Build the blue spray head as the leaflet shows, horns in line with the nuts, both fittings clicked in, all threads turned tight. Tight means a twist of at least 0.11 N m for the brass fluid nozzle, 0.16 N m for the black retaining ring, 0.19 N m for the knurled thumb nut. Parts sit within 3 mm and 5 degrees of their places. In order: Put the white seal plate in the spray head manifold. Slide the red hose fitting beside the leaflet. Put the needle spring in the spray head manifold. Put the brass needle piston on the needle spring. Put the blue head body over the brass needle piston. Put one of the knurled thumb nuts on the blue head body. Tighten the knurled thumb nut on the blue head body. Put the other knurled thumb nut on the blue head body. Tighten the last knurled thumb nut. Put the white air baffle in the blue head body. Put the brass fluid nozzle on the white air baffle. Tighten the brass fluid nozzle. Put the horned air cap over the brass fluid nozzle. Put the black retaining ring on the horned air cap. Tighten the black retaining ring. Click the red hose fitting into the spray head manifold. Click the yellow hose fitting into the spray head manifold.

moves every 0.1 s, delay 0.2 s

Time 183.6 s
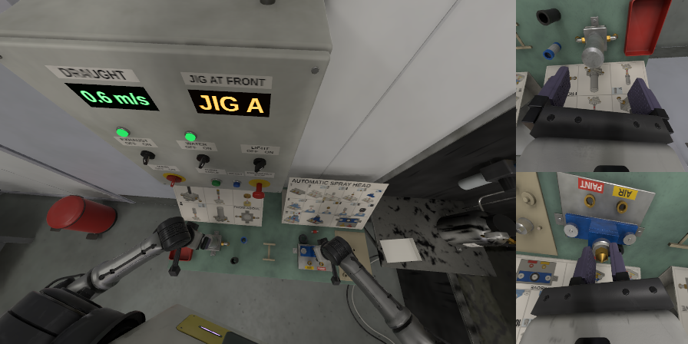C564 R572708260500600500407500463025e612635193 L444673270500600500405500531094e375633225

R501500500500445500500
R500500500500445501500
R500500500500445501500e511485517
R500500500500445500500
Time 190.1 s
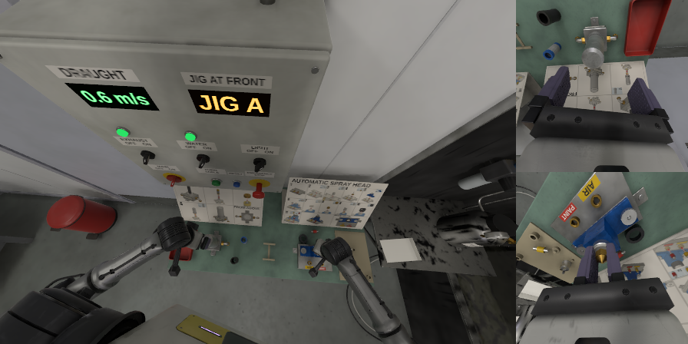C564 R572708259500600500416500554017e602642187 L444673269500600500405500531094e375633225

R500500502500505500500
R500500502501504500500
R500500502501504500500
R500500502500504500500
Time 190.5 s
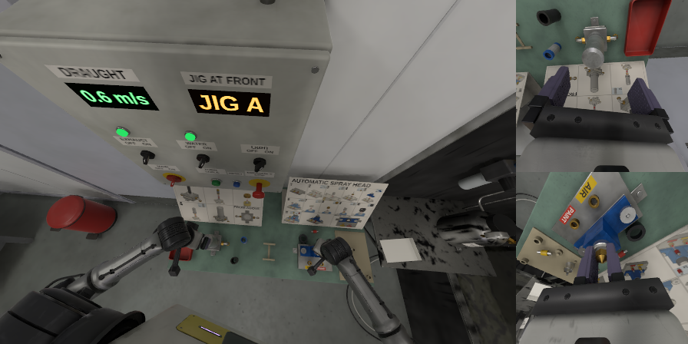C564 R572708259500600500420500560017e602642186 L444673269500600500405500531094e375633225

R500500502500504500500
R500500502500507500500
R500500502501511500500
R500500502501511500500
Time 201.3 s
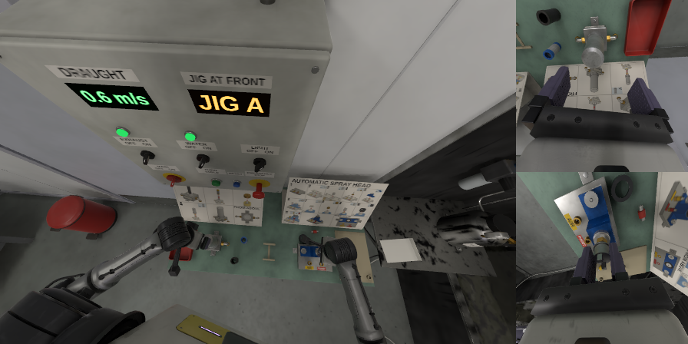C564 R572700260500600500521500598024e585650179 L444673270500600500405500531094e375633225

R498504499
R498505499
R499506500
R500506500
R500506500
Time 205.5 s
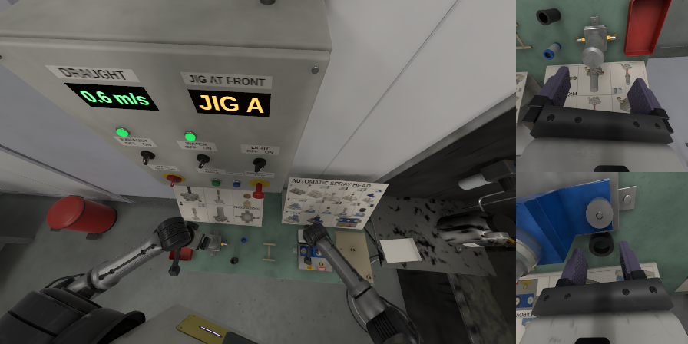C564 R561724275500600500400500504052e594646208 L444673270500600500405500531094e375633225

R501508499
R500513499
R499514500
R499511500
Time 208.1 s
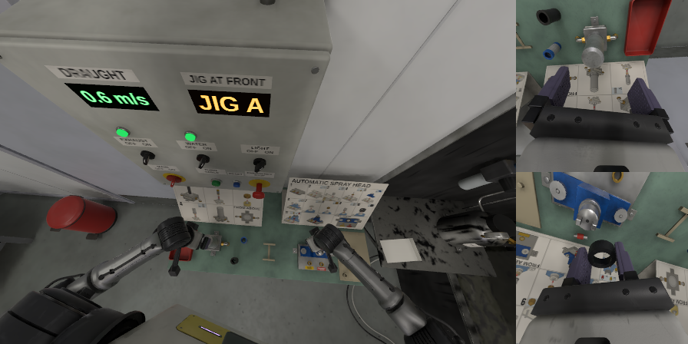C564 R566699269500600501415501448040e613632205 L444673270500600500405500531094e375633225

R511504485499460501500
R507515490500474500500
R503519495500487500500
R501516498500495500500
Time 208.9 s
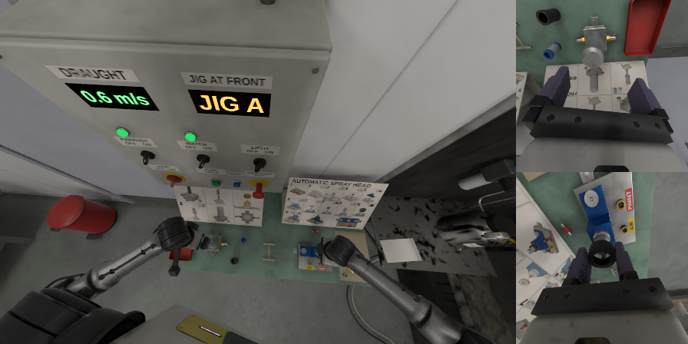C564 R572700259500600500480500402040e622623203 L444673270500600500405500531094e375633225

hold
R500501501
R501503501
R501505501
R500505500
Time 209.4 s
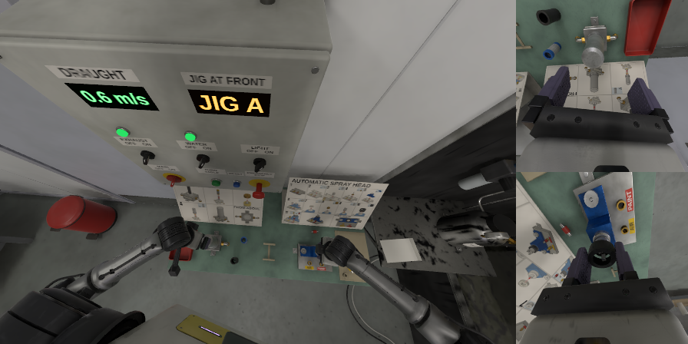C564 R572701260500600500480500402040e622623203 L444673269500600500405500531094e375633225

R500505499
R500506500
R500506500
R500506500
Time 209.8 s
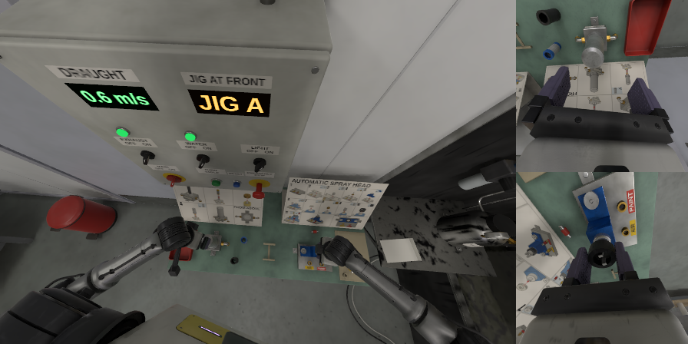C564 R573703260500600500480500402040e621624203 L444673269500600500405500531094e375633225

R500505500
R500505500
R500506500
R500506500
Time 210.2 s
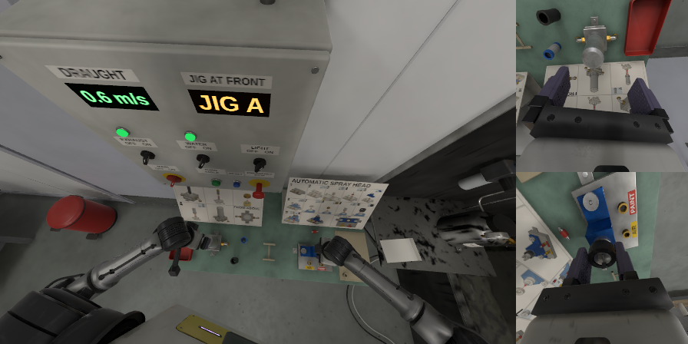C564 R572705260500600500480500402040e621625203 L444673269500600500405500531094e375633225

R500506500
R500505500
R500504500
hold
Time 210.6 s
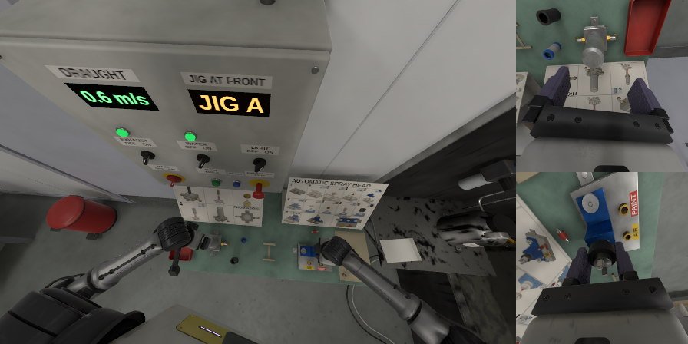C564 R573708260500600500480500402040e620626203 L444673270500600500405500531094e375633225

hold
hold
R500501500500504500500
R500501500500522500500
R500501501500541500500
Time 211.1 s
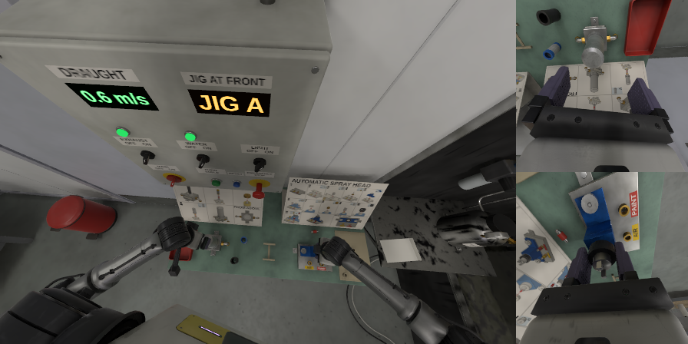C564 R572708260500600500480500402040e619626203 L444673269500600500405500531094e375633225

R500501501500551500500
R500501501500554500500
R500501501500555500500
R500501501500555500500
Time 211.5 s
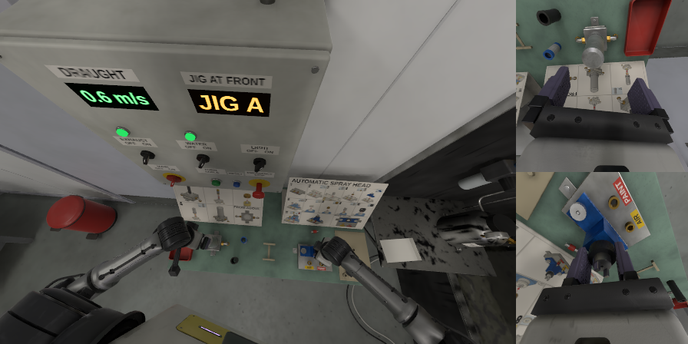C564 R572708260500600500437500423040e617630199 L444673269500600500405500531094e375633225

R500501501500554500500e486512487
R500501501500554500500
R500501501500554500500
R500501501500555500500
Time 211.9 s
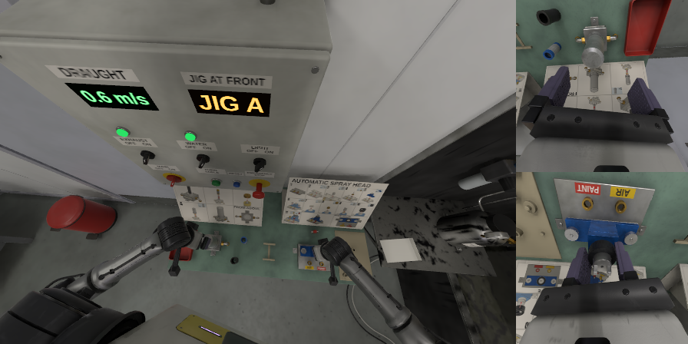C564 R572709260500600500401500490040e611635193 L444673269500600500405500531094e375633225

R501501501500555500500
R501501501500555500500
R501501501500555500500
R501501501500554500500e472515488
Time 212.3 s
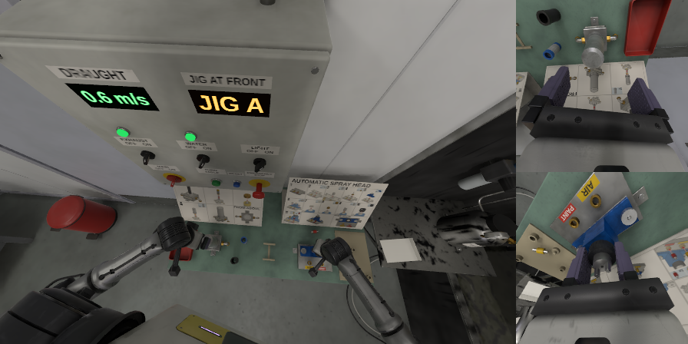C564 R572709260500600500422500562040e603641187 L444673269500600500405500531094e375633225

R501501501500554500500
R501501501500554500500
R501501501500555500500e463515492
R501501501500551500500
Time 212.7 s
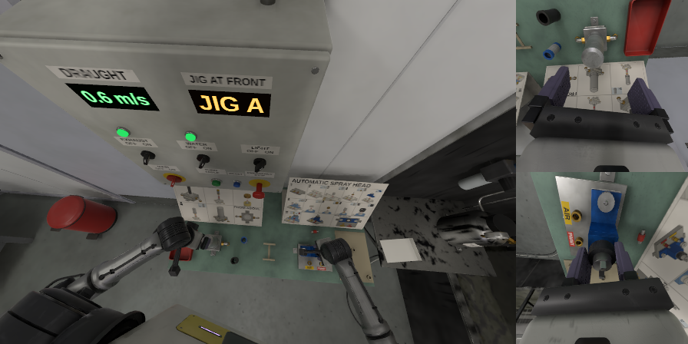C564 R572709260500600500488500599040e591647182 L444673269500600500405500531094e375633225

R501501501500533500500
R501501500500514500510
R501501500500503500505
hold
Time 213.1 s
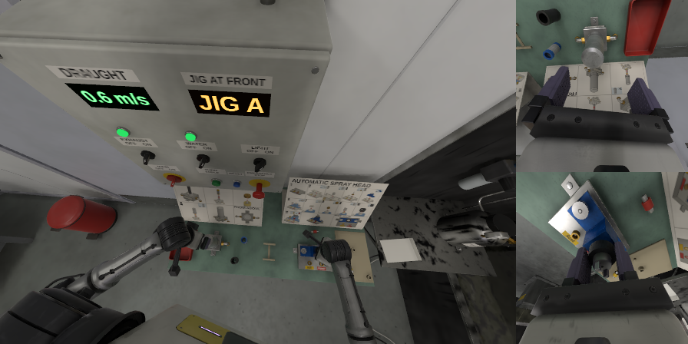C564 R572709260500600500551500586040e578652179 L444673269500600500405500531094e375633225

hold
hold
hold
R500500500500496500500
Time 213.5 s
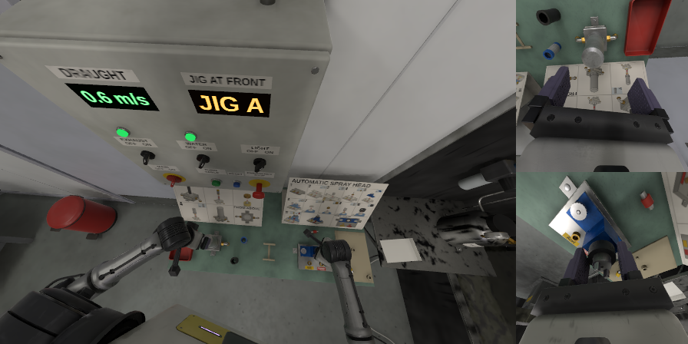C564 R572709260500600500554500584050e577653178 L444673270500600500405500531094e375633225

R500500501500477500500
R500500501500456500500e535489507
R501500500500445500500
R501500500500443500500
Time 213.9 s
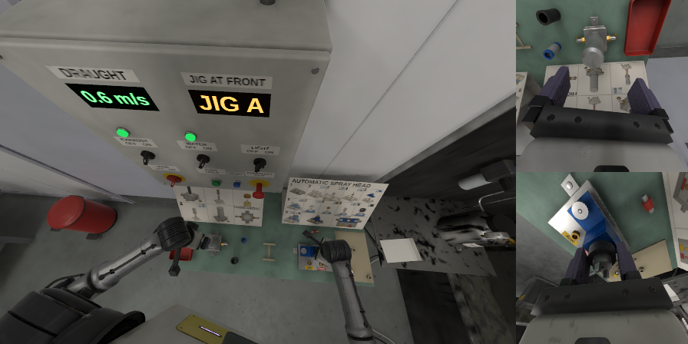C564 R572709260500600500542500591045e580652179 L443673269500600500405500531094e375633225

R500500500500443500500
R500500500500443500500
R500499500500443501500
R500499500500444501500e528482516
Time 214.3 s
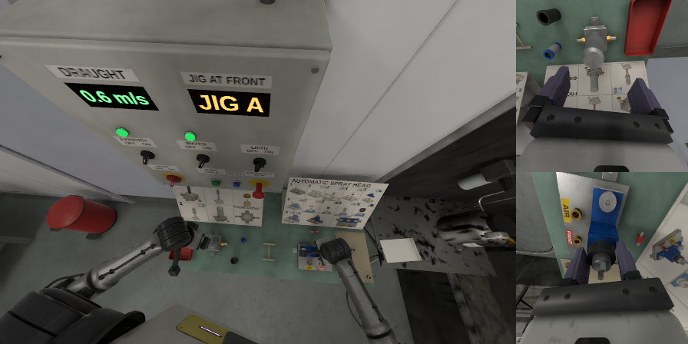C564 R572709260501600500463500593045e595645183 L444673269500600500405500531094e375633225

R500500500500444500500
R500500500500443500500
R500500500500443500500
R500500500500443500500
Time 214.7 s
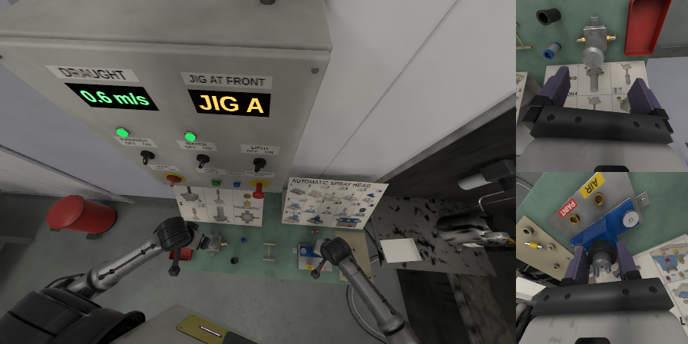C564 R573709260500600500407500536045e607638190 L444673270500600500405500531094e375633225

R500500500500443500500
R500500500500443500500
R500500500500444500500
R500499500499443500500
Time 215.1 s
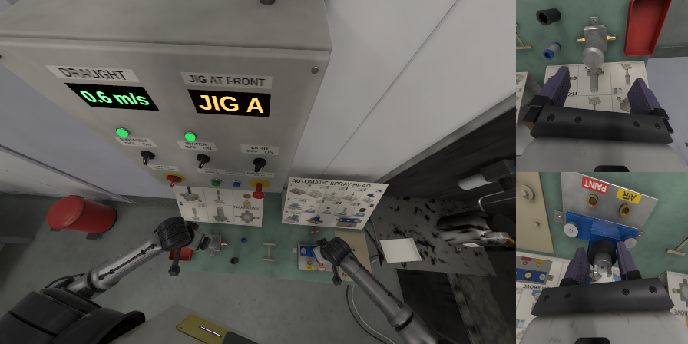C564 R572709260500600500410500456045e614632196 L444673269500600500405500531094e375633225

R500499500500443500500
R500500500500443500500
R500500499500443500500
R500500500500443500500
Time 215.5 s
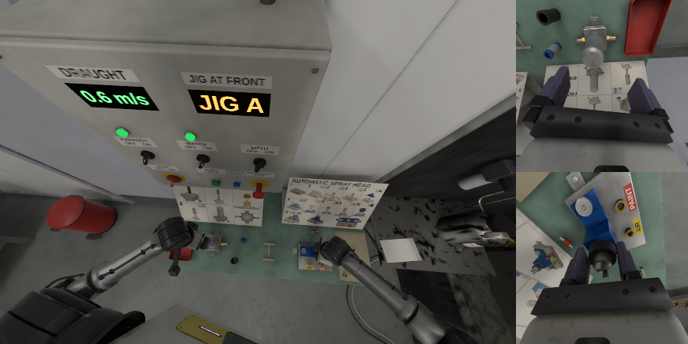C564 R572709260500600500472500404045e619627203 L444673270500600500405500531094e375633225

R500500500500443500500
R500500500500443500500e507486519
R500500500500444500500
R501499501500443500500
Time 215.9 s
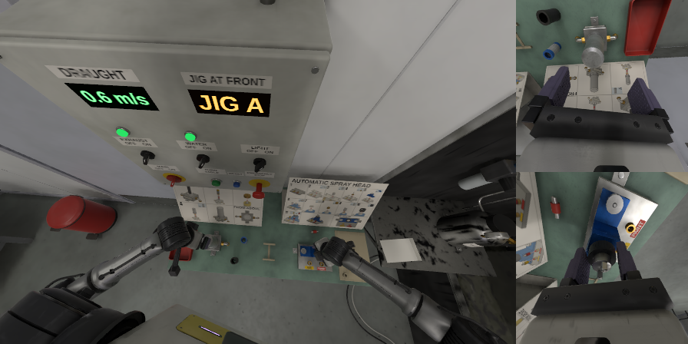C564 R572709260500600500552500415045e622622209 L444673270500600500405500531094e375633225

R500500500500443500500
R500500500500447500500
R500500500500466500500
hold
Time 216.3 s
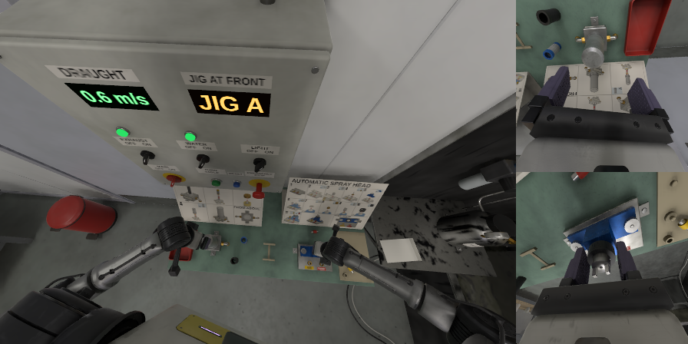C564 R573709260500600500598500480045e624616217 L444673269500600500405500531094e375633225

hold
R499500500
hold
hold
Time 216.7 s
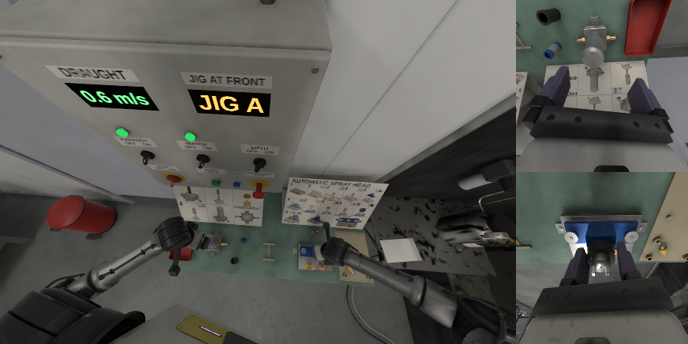C564 R573709260500600500599500510045e625614219 L444673269500600500405500531094e375633225

hold
R499500500500500500484
hold
hold
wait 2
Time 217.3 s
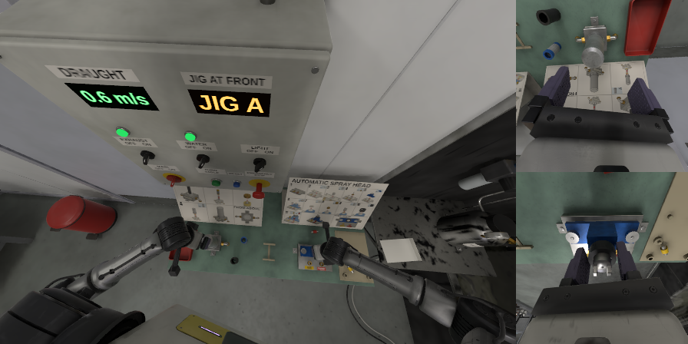C564 R572709260500600500599500510045e625615219 L444673270500600500405500531094e375633225

hold
R500500500500503500500
R500500500500522500500
R500500500500542500500
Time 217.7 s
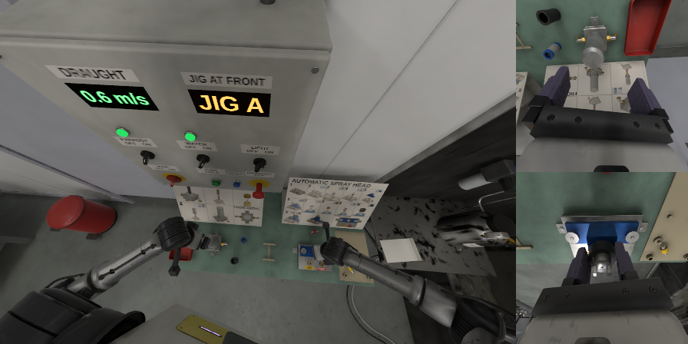C564 R572709260500600500600500510040e625615219 L444673270500600500405500531094e375633225

R500500500500552500500
R500500500500554500500
R499500500500555500500
R499500500500555500500
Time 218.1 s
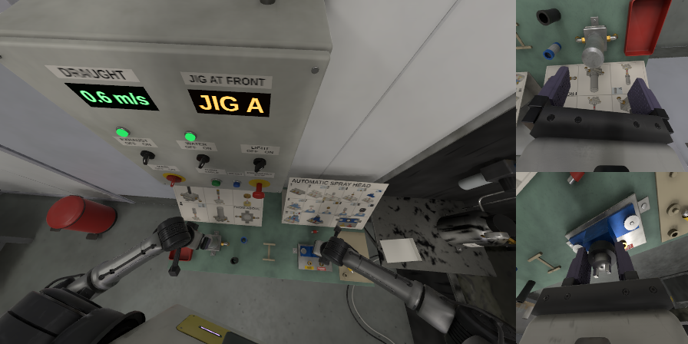C564 R572709260500600500588500453040e624618215 L444673269500600500405500531094e375633225

R499500500500554501500
R499500500500554501500
R499500501500554500500
R499500501500554500500
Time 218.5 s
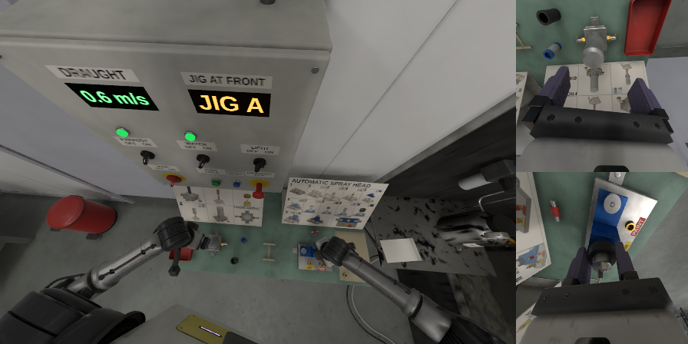C564 R572709260500600500528500404040e621623208 L444673269500600500405500531094e375633225

R499500501500555500500
R499500501500555500500e491511488
R499500501500554500500
R499500501500554500500
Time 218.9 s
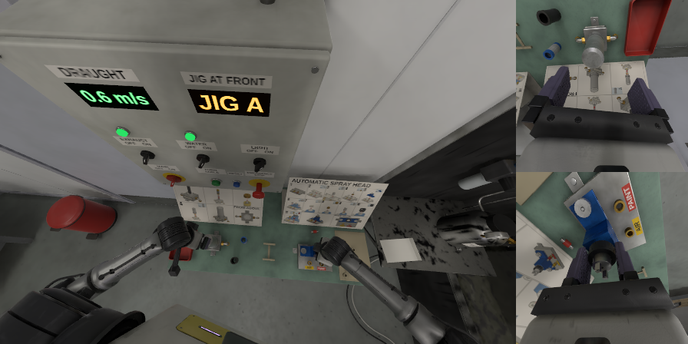C564 R572709260500600500451500413040e618628202 L444673269500600500405500531094e375633225

R499500501500554500500
R499500501500552500500
R499500501500540500500
R500500501500527500500
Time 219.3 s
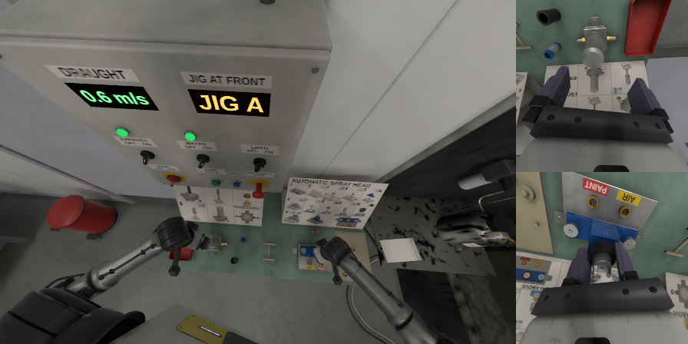C564 R572709260500600499404500473040e613633196 L444673269500600500405500531094e375633226

R500500501500520500500
R500500501500518500500
R500500501500517500500
R500500501500520500500
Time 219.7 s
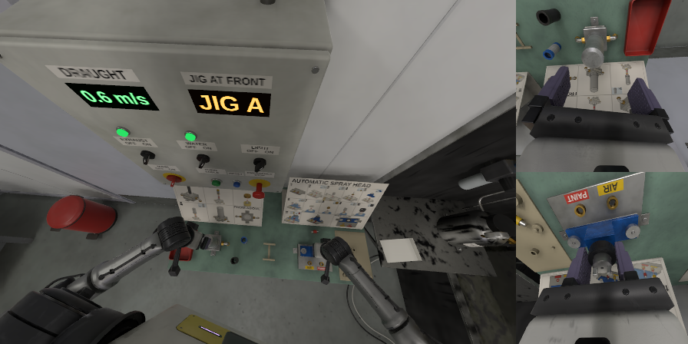C564 R572709259500600499401500513040e609636192 L444673269500600500405500531094e375633225

R500500502500533500500
R500500502500546500500e483511489
R500500502501553500500
R500500501500552500500
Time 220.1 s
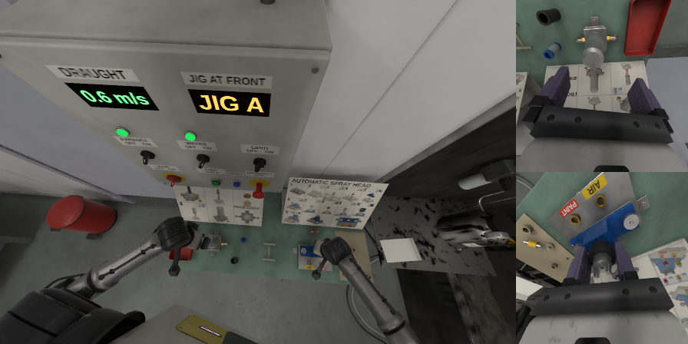C564 R572709260500600499414500550040e606639189 L444673269500600500405500531094e375633225

R500500501500540500500
R500500501500526500500
R500500501500519500500
R500500501500518499500
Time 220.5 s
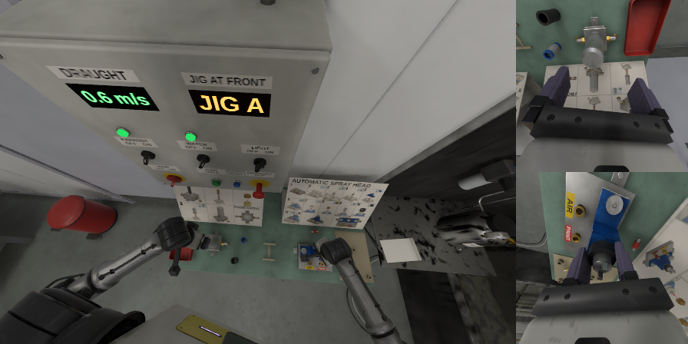C564 R572709260499600500462500592040e597645184 L444673269500600500405500531094e375633225

R500500501500518499500
R500500501500520500500e490505497
R500500501500533500500
R500500501500542500500
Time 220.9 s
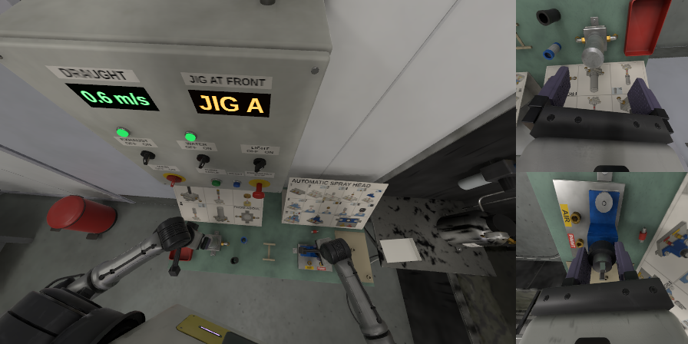C564 R568712253500600500488500599040e587650175 L440676263500600500405500532094e371636220

R500500501500531500500
hold
R500500501500502500500
hold
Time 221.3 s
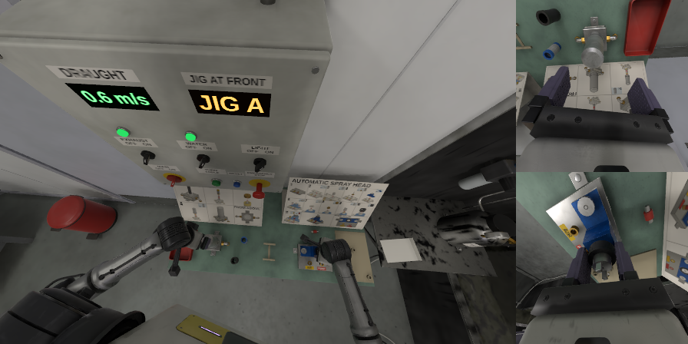C564 R572709260500600500532500595040e583651180 L444673269500600500405500531094e375633225

hold
R500500501500500500510
R500500501500500500505
hold
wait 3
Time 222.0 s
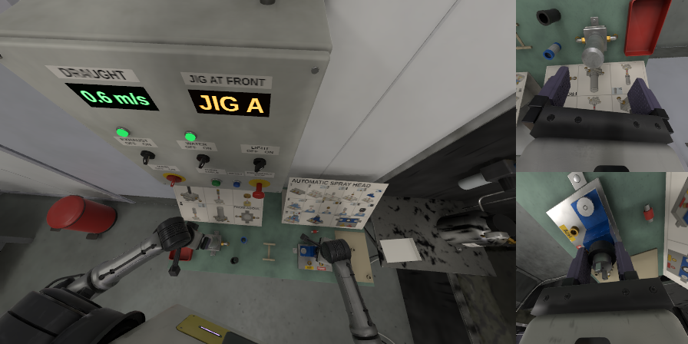C564 R572709260500600500533500595043e582651180 L444673269500600500405500531094e375633225

R500500499500496500500
R500500500500477500500
R500500500500456500500e533487508
R501500500500446500500
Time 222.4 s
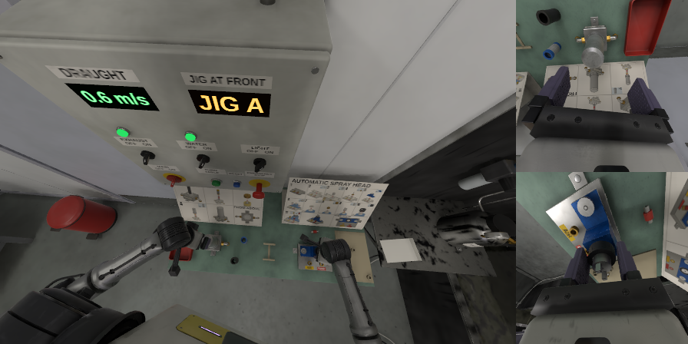C564 R572709260500600500527500596045e583651180 L444673269500600500405500531094e375633225

R501500500500444500500
R499500500500444501500
R499500500500444501500
R501499500500444500500
